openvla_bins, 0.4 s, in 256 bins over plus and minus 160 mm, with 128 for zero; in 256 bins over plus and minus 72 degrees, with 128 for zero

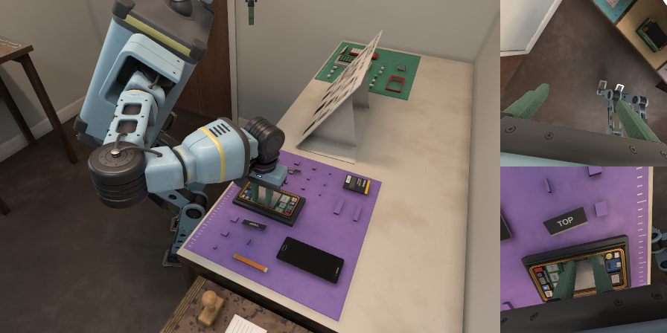R 31 85 877, 0 74 68, -89 -31 33, 26. L 4 -631 1394, 0 74 68, 1 68 -74, 110. Base. Camera 689, 0 -74 -68

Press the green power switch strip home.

129 120 120 128 128 128 61 128 128 128 128 128 128 255 128 128 128
